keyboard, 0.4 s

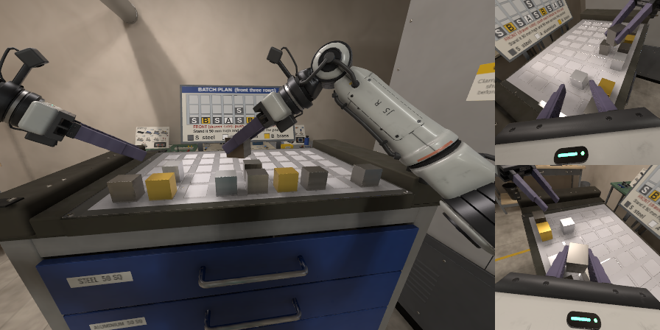R -35 92 423, -71 62 34, 42 -1 91, 42. L -274 103 398, 60 57 56, 69 0 -73, 60. Base. Head 2 19. Camera 448, 0 33 95, 100 0 0

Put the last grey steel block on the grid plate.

R> a53 s24 q16 l1 x10
